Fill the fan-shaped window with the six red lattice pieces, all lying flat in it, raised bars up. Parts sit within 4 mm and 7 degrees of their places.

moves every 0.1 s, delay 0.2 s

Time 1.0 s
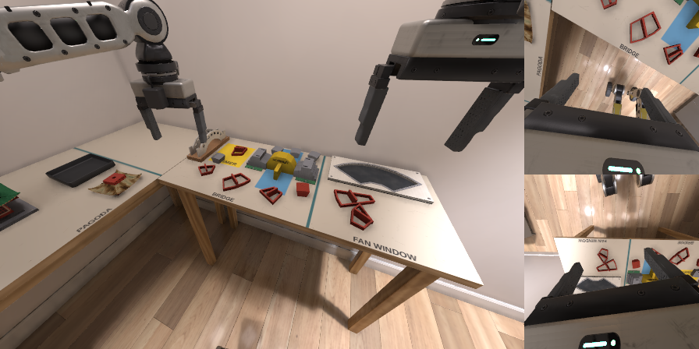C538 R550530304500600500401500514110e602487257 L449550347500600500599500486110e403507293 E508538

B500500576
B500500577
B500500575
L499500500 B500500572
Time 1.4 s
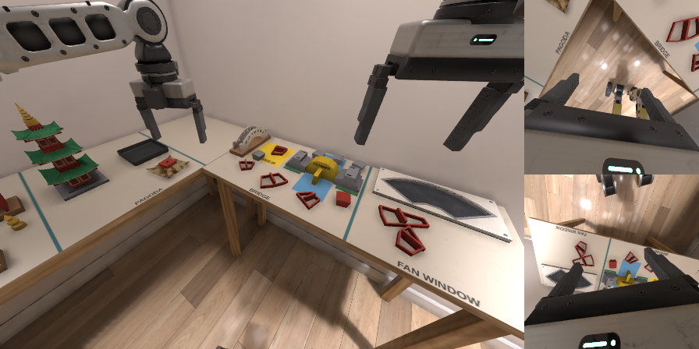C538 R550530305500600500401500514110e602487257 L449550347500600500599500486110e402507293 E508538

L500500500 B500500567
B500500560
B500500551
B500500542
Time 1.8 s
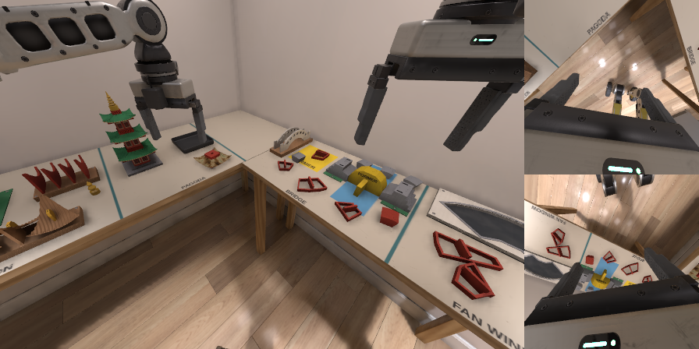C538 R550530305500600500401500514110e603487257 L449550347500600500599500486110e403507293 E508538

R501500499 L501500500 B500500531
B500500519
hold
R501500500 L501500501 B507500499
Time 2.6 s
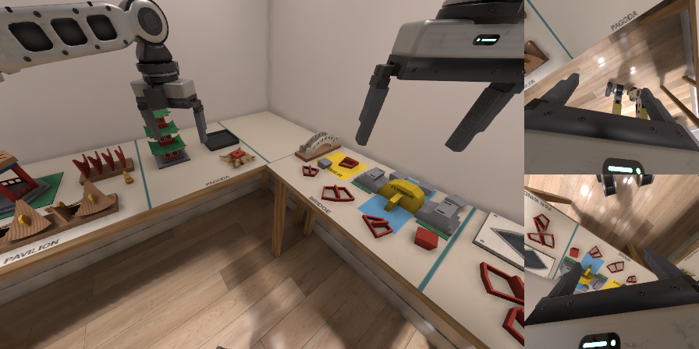C538 R550530304500600500401500514110e603487257 L449550347500600500599500486110e403507293 E508538

B559499484
B561499484
B560499484
B555499485
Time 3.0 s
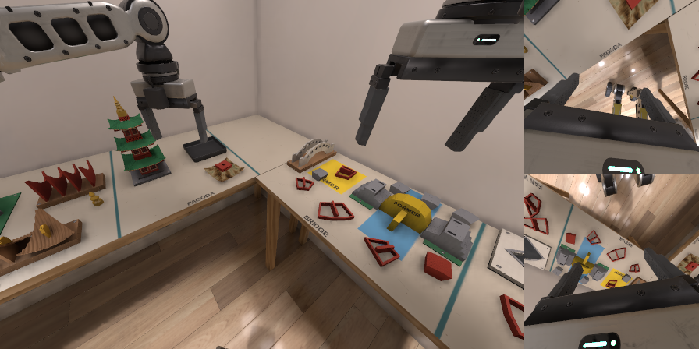C538 R550530304500600500401500514110e603487256 L449550347500600500599500486110e403507293 E508538

B547499487
B537500490
B525500494
B511500497
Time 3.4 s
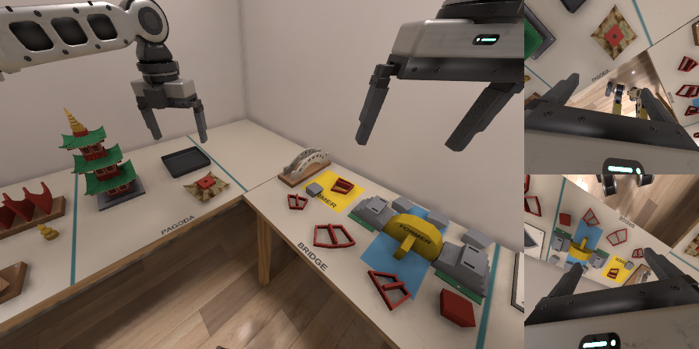C538 R550530304500600500401500514110e603487256 L449550347500600500599500486110e403507293 E508538

hold
hold
hold
hold
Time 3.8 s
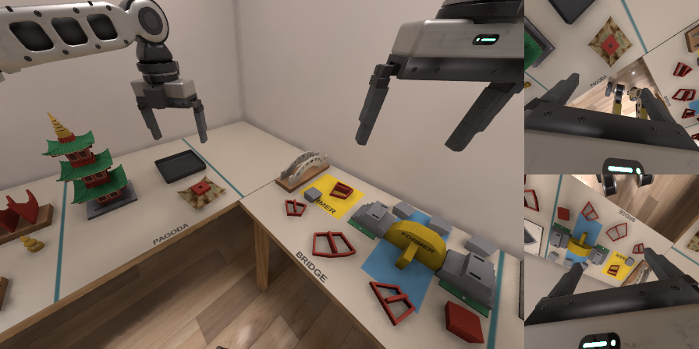C538 R550530304500600500401500514110e603487257 L449550347500600500599500486110e403507293 E508538

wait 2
E495500
E476502
E445504
E412506
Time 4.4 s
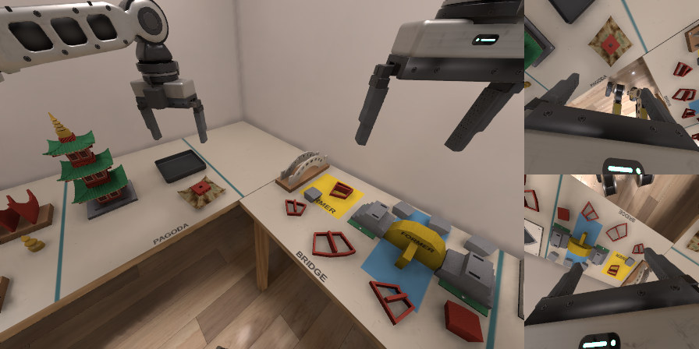C538 R549530305500600500401500512110e602487258 L448550347500600500599500487110e402507292 E508538

E384508
E368509
E366510
E380509
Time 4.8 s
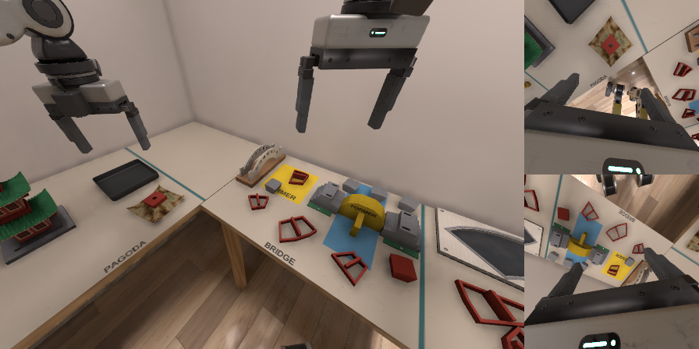C540 R517530318500600500403500475110e584487294 L407549319500600500597500525110e385506251 E486540

E406507
E442504
hold
hold
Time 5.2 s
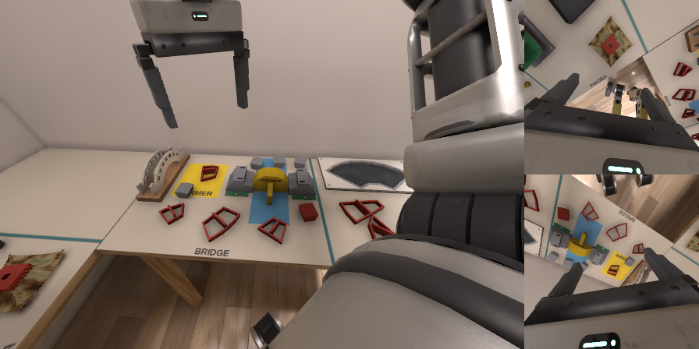C542 R472529315500600500427500431110e542486326 L375549264500600500573500569110e388505194 E457542

hold
hold
hold
hold
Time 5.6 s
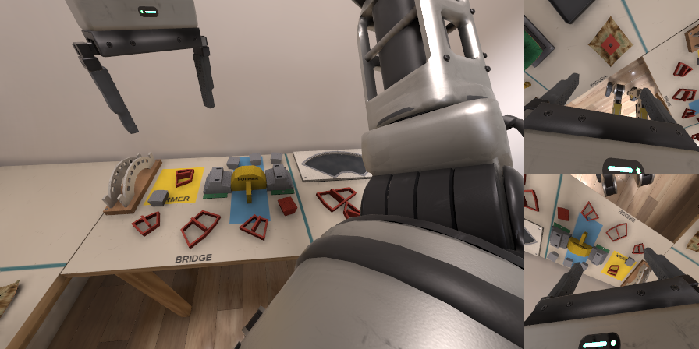C542 R466529313500600500432500427110e536486329 L373549256500600500568500573110e390505187 E454542

R497507505500505500460
R493516511500511500460
R488526517500520500460
R485533522500529500460
R484536525500536500465e489505503
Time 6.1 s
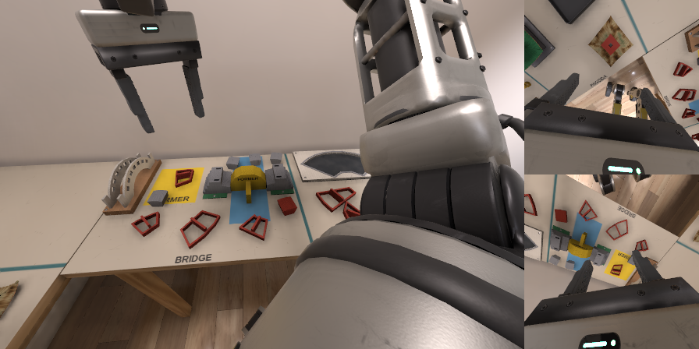C542 R463535318500600500420500440061e534488330 L373549256500600500568500573110e390505187 E454542

R484536526500539500500
R483536525500540500500
R483537525500541500500
R483536526501541501500
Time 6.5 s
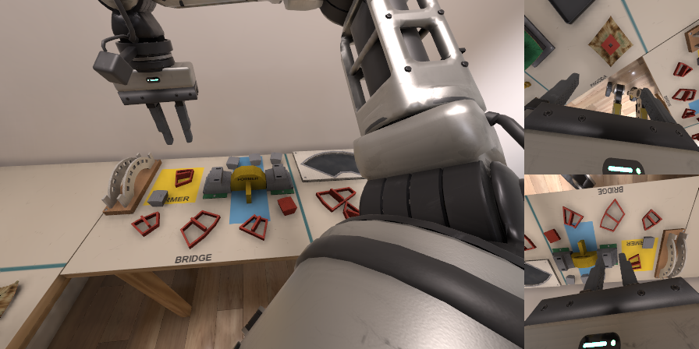C542 R456551329501600499400501492026e528491332 L373549256500600500568500573110e390505187 E454542

R483535527501540501500e482517507
R483533527500540500500e480522508
R481532528500540500500e478525507
R480530530501540500500
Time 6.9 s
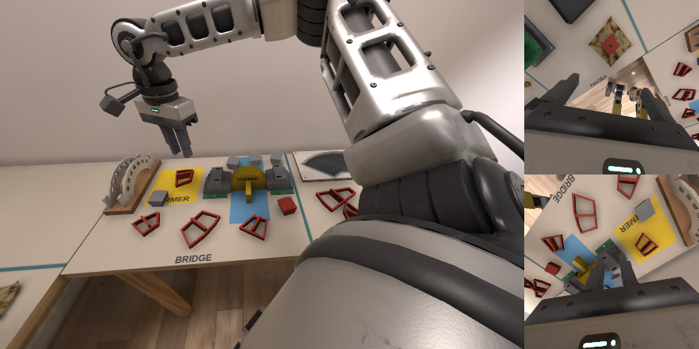C542 R448567340500600499414501552026e519499335 L373549256500600500568500573110e390505187 E454542

R479527532501539500500e474524501
R477520535501533501500e472527499
R477516535500525501500
R482516528500515500500
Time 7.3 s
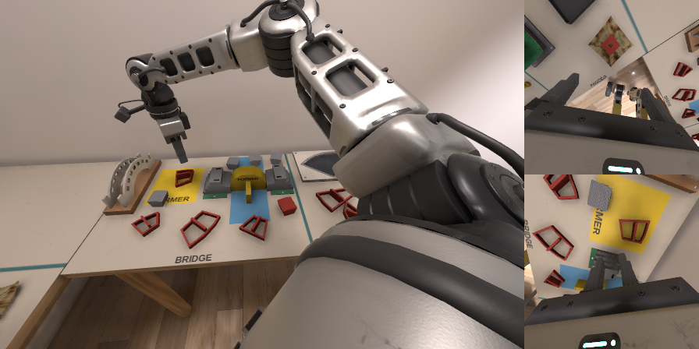C542 R439578354500600500455500589026e507510335 L373549256500600500568500573110e390505187 E454542

R487518518500507500500
R493517509
R497513503501500501500
R500507500
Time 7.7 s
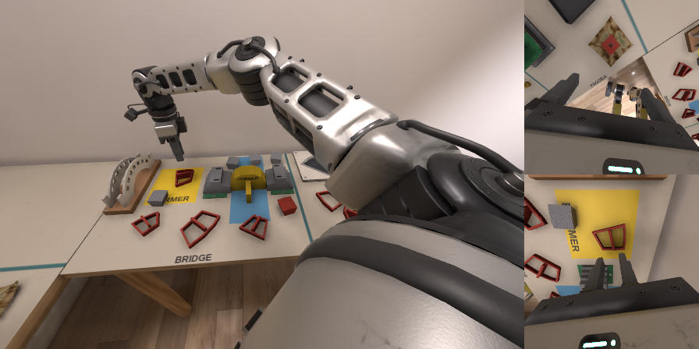C542 R433586363501600499469501595026e497519333 L373548256500600500568500573110e391505187 E454542

R501503500
hold
hold
hold
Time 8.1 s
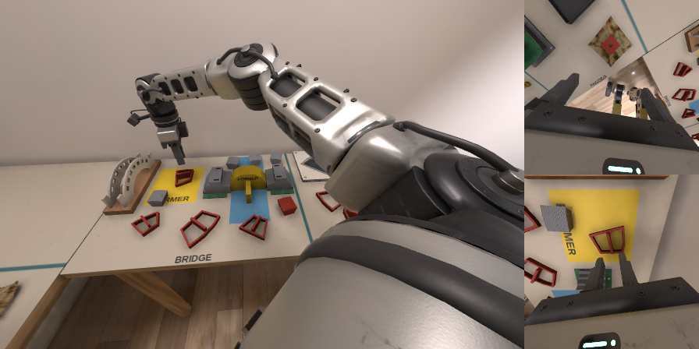C542 R433588363500600500469500595026e498520333 L373548256500600500568500573110e391505187 E454542

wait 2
R497506499
R495514498
R493524498
R493530498
R496526499
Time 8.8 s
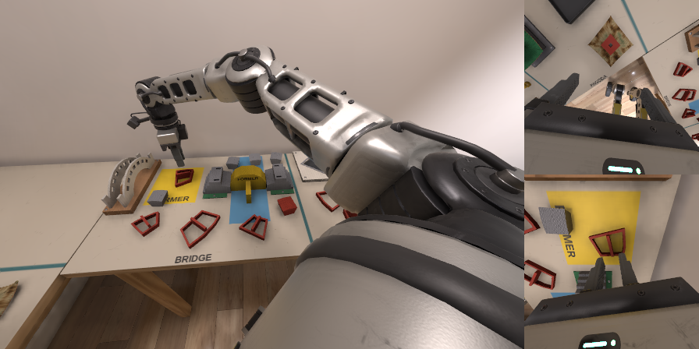C542 R432592363500600500469500595026e495524332 L373548256500600500568500573110e391505187 E454542

R499518499
R500509500
R500504500
hold
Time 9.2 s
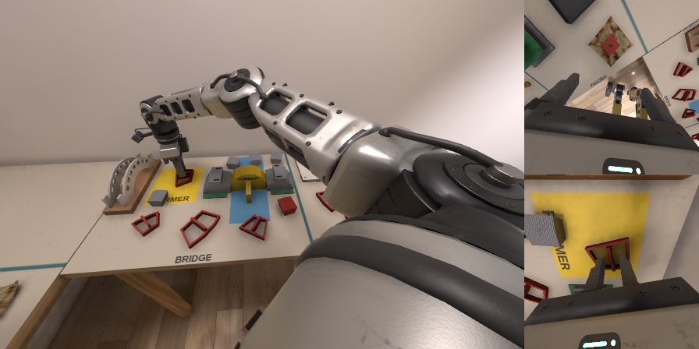C542 R430602362500600500469500595026e493529331 L373548256500600500568500573110e390505187 E454542

hold
R500500500
hold
R500500500500500500474
hold
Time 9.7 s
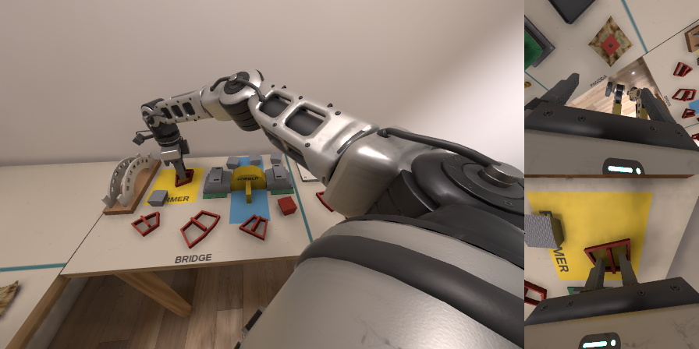C542 R430602362500600500469500595026e493529331 L373548256500600500568500573110e391505187 E454542

hold
hold
R500498500
R500490500
R500479501
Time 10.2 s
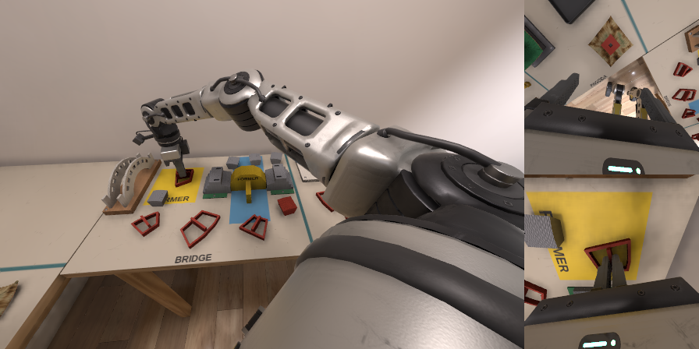C542 R430602362500600500469500595005e493529331 L373548256500600500568500573110e391505187 E454542

R502462501500499500500
R506450501500498499500
R521451503500496499500
R537462504499494500500
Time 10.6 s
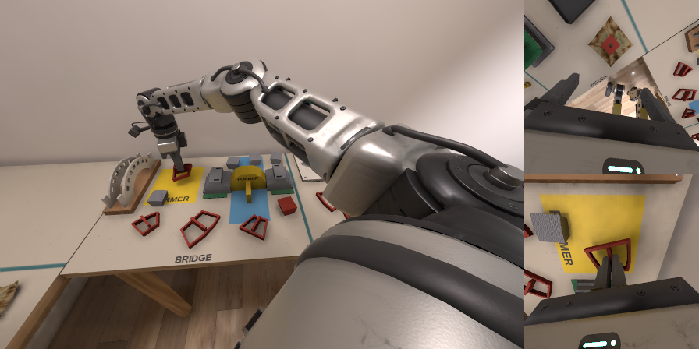C542 R431590363500600500468500595005e496520332 L373549256500600500568500573110e391505187 E454542

R551479507499492500500e555474517
R558494507500491500500
R561502507499490500500e561498515
R562503508499490499500e560507511
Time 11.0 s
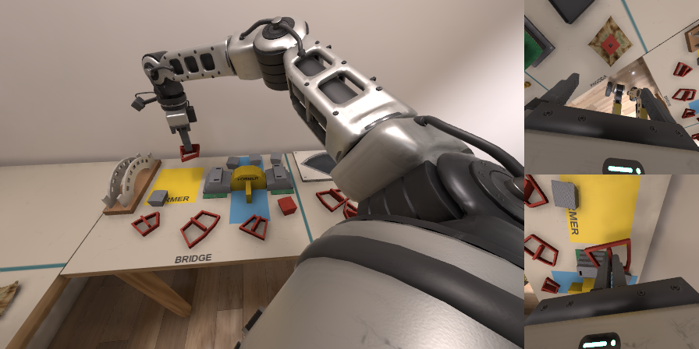C542 R448577365500600500459500591005e518510339 L373549256500600500568500573110e390505187 E454542

R561503509500491499500e558508505
R560502508500491500500
R560503507500490500500e556517497
R561503508500490499500
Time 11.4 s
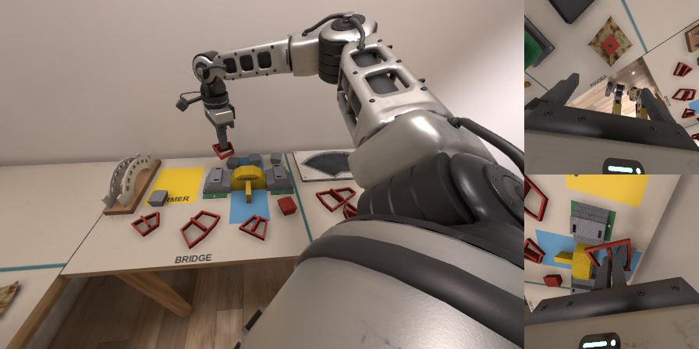C542 R475578369500600500446500584005e545513342 L373549256500600500568500573110e390505187 E454542

R561503509500491499500
R560502508500491499500
R560503508500491499500
R560503508499491499500
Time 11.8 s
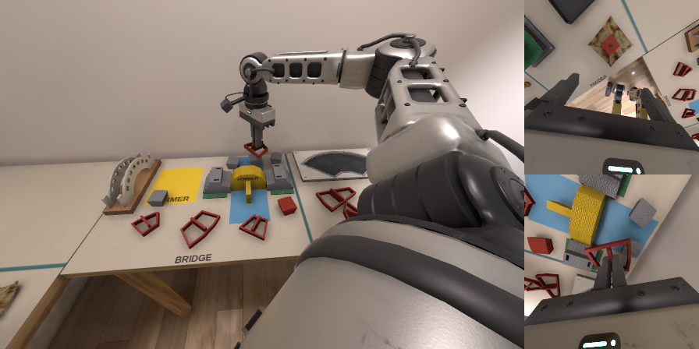C542 R502579372500600501434499575005e568522337 L373549256500600500568500573110e390505187 E454542

R561503508499491500500
R561503508500491500500
R560505508500491499500
R556509508500493499500
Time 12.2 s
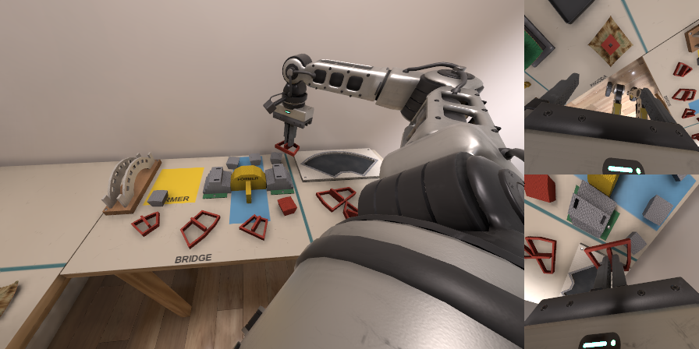C542 R528580376499600500424500565005e584532327 L373549256500600500568500573110e390505187 E454542

R542519506500496499500e514517484
R525528503500498499500e508512490
R510526502e505506493
R503519501
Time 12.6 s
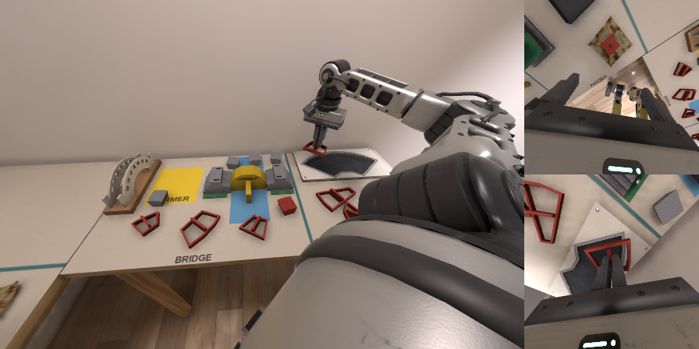C542 R549586378500600500419500559005e591540320 L373548256500600500568500573110e390505187 E454542

R500510500
R500505500
hold
hold
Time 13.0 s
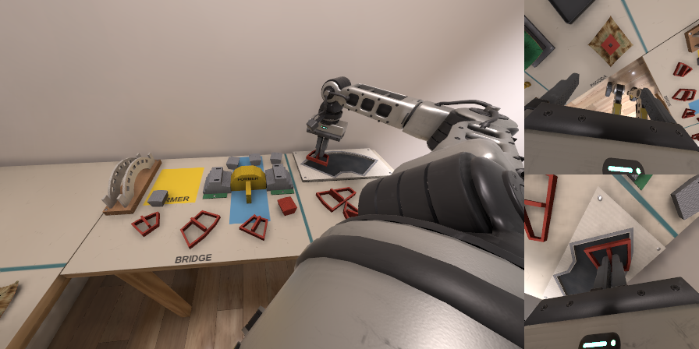C542 R551593379501600500419501558005e592540319 L373549256500600500568500573110e390505187 E454542

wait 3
R499502500500499501500
R498505501
R499508501
R499510500
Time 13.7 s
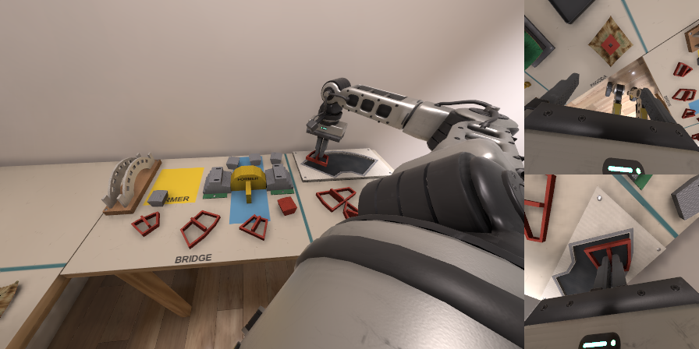C542 R550594379500600500418500558005e592540320 L373549256500600500568500573110e390505187 E454542

R500510499
R500508500
R500506500
R499506500
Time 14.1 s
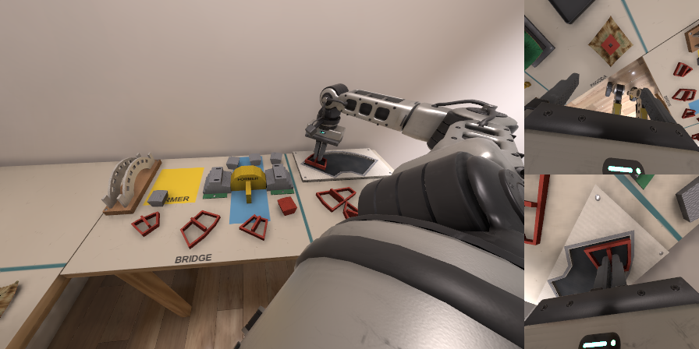C542 R550598379500600500418500558005e591540320 L373549256500600500568500573110e390505187 E454542

R499506500
R499504500
R498503500
R498502500
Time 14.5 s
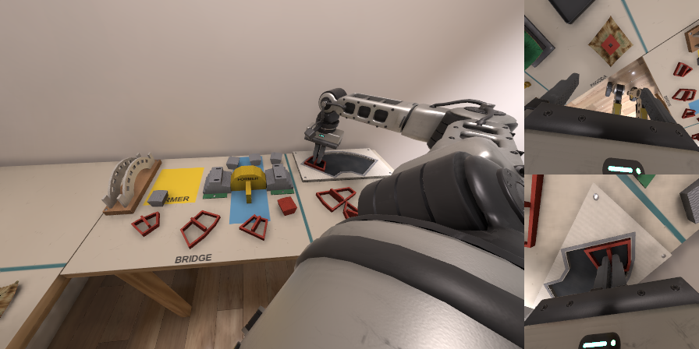C542 R550601379500600500418500558005e591539320 L373549256500600500568500573110e390505187 E454542

R499501500
R499501500
hold
hold
R499501500500500500522
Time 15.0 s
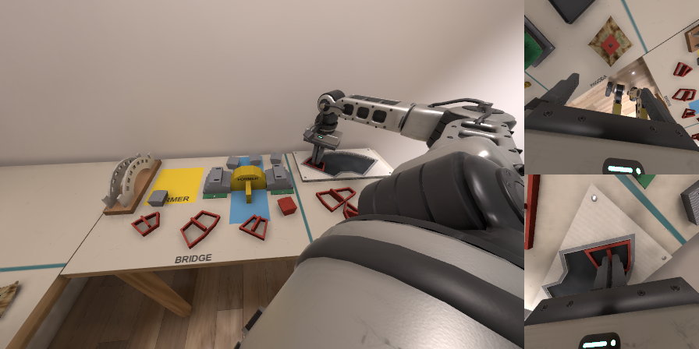C542 R549602379500600500418500558005e591539321 L373549256500600500568500573110e390505187 E454542

hold
R500500500
hold
R500498500
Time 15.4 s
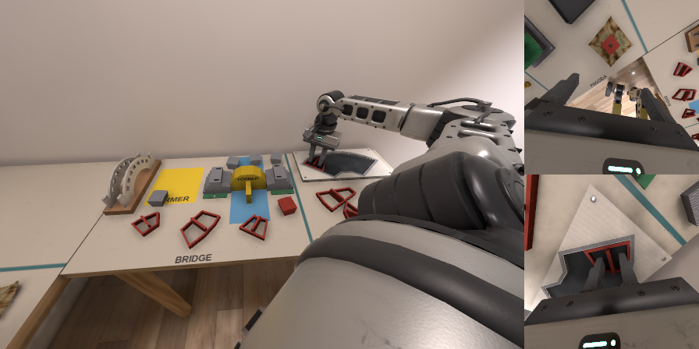C542 R549602379500600500418500558027e591539321 L373549256500600500568500573110e391505187 E454542

R500490500
R496479498500501500500
R483468490500505501500
R469464482499510501500
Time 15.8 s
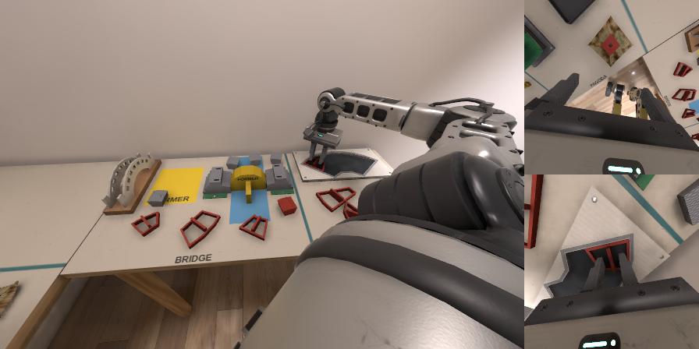C542 R548597379500600500419500558027e591539320 L373549256500600500568500573110e390505187 E454542

R457471475498515502500
R449482471497520502500
R446492469497522503500
R445497469498523504500
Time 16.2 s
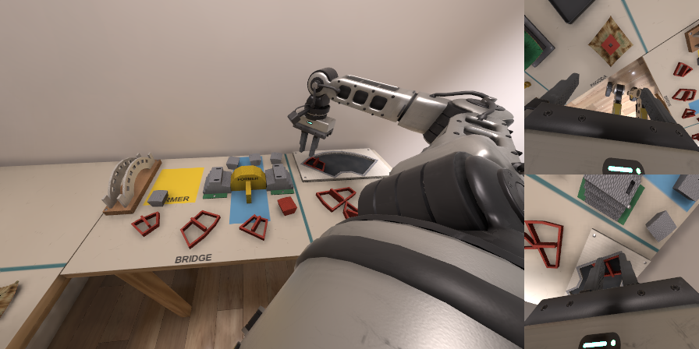C542 R531585368497600498433499574027e588536324 L373549256500600500568500573110e390505187 E454542

R444499469498524504500
R444500469497524504500
R444500468498524504500e473480518
R444500469499523505500
